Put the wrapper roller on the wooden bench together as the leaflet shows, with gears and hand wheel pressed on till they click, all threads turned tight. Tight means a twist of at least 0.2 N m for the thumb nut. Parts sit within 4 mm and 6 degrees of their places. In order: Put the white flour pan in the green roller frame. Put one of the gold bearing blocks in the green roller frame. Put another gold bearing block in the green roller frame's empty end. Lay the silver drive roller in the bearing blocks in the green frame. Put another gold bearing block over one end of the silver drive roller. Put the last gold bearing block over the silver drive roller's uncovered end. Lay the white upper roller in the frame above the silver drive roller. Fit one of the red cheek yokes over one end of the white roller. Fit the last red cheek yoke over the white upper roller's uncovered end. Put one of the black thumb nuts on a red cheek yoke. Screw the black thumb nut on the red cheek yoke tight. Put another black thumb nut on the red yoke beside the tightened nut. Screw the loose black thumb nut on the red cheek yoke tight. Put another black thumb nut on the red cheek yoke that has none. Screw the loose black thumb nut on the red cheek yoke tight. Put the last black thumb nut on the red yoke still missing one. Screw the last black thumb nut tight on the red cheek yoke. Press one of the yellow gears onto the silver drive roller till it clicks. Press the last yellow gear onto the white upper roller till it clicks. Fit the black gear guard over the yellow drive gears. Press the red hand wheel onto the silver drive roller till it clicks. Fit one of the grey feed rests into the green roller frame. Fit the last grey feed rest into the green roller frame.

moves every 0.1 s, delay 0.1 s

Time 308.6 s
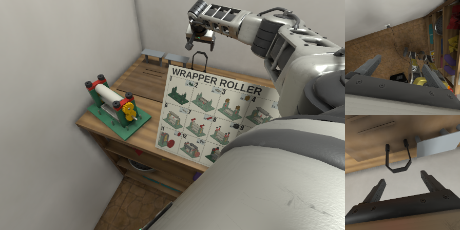C551 R535591430522582553408500539094e560539340 L406551224500600500576500565110e403501152 E460551

hold
R501506499500499500500
R502513498500498500500
R502519499500498500500
R502522499
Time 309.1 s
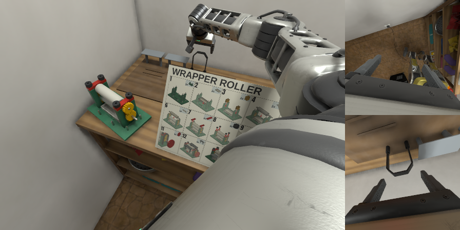C551 R536595430521582553407500537094e561540339 L406551224500600500576500565110e403501152 E460551

R500522500
R500520500
R500516500
R500512500
R500506500
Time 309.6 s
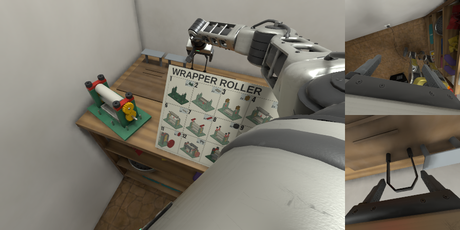C551 R536606430521582553407500537094e559545339 L406551224500600500576500565110e403501152 E460551

hold
hold
R500500500500500500476
hold
hold
hold
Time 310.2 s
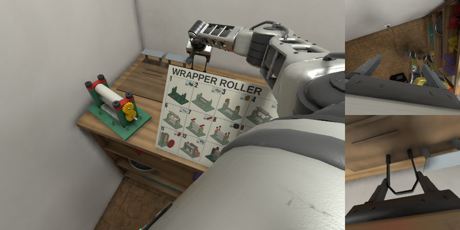C551 R536606430521582553407500537075e559545339 L406551224500600500576500565110e403501152 E460551

hold
R499498500500500500493
R499491500500500500504
R499482499499498499500
R493477491495490493500
R485477482489480486500
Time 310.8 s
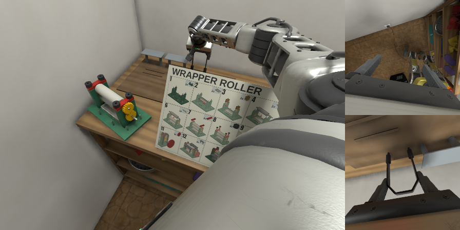C551 R535600428521583552405505530075e560542339 L406551224500600500576500565110e403501152 E460551

R480480475485472480500
R477483471482467478500e495487504
R475485470480465478500e491487504
R474485469479464479500e489487504
R475486469478463480500e488490503
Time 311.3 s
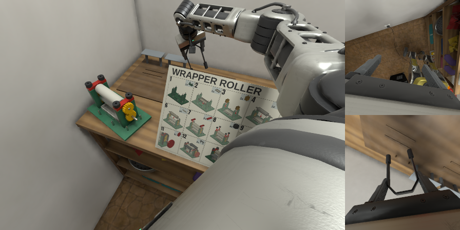C551 R522590413527588538416541465075e558535341 L406551224500600500576500565110e403501152 E460551

R476485469478463482500
R475485469477463484500
R474485469477462485500
R474485469477462487500
R475484469476462488500
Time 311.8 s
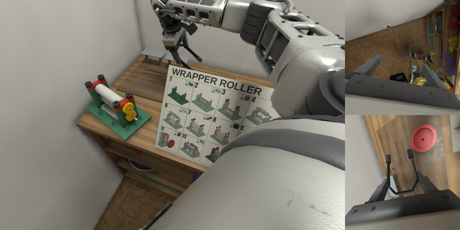C551 R509582396533592522476530408075e549531342 L406551224500600500576500565110e403501152 E460551

R475484469475462489500
R475484469475461491500
R475484469475461493500e478480499
R475484469474462495500e477470498
R475484470474462496500e476467495
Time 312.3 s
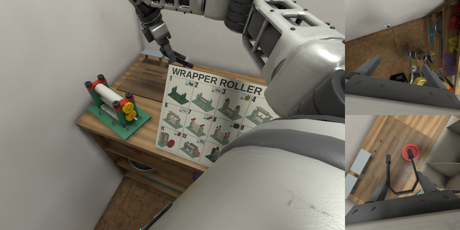C551 R495573379539592504547484413075e538521342 L406551224500600500576500564110e403501152 E460551

R474484469473462498500e472468493
R475484469473462500500e473474492
R475483469473462501500e473480491
R475484469473462502500e474488491
R474484469472463504500e473490490
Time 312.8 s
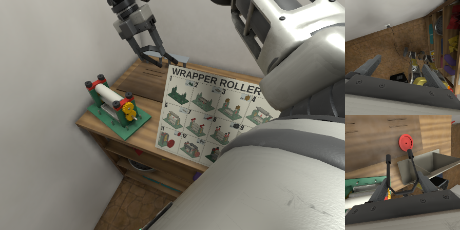C551 R481564362542590488588456481075e523509338 L406551224500600500576500565110e403501152 E460551

R474484469471463506500e473493490
R474484469472463507500e474495489
R475487469472464509500e473494487
R475492470472465510500e472493484
R478512473475469510500e476506490
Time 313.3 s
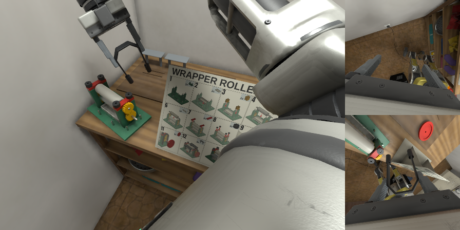C551 R468557346544585470578480560075e508505331 L406551224500600500576500564110e403501152 E460551

R482535478480476508500
R490552488488486505500
R496558496
R500557500499499501500
R500552500
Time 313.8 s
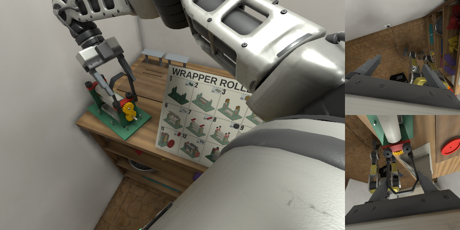C551 R463583339545582464562500578075e502521331 L406551224500600500576500565110e403501152 E460551

R500541500
R500529500
R500514500
R500504501
hold
